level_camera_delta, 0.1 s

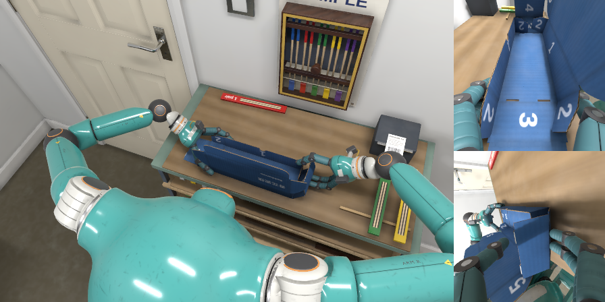R 152 920 522, -76 58 30, 50 81 -29, 66, tips 0 -42 146, 12 41 147, -12 41 146. L -113 965 628, 74 57 -36, -43 0 -90, 115, tips 0 70 145, 12 -62 146, -12 -62 147. Base. Camera 1855, -8 83 55, 100 9 0

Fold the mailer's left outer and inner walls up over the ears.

R490488512506501513499t500500500i500501500 L500500500500500500497t500499501i500503501m500501500 B500500500
